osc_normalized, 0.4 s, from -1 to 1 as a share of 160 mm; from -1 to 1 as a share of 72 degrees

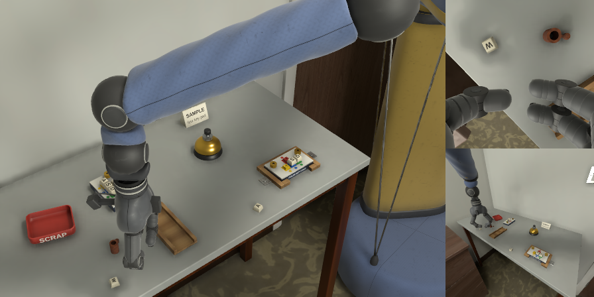R 560 -925 54, -2 1 -100, -99 16 2, 17, tips 0 -21 159, 15 19 160, -15 19 161. Camera 1293 -825 919, -77 7 -64, 9 100 0

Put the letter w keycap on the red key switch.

[0.183, -0.266, -0.125, 0.000, -0.003, 0.191, 0.77, 0.000, 0.000, 0.000, 0.000, 0.000, 0.000, 0.000, 0.000, 0.000]
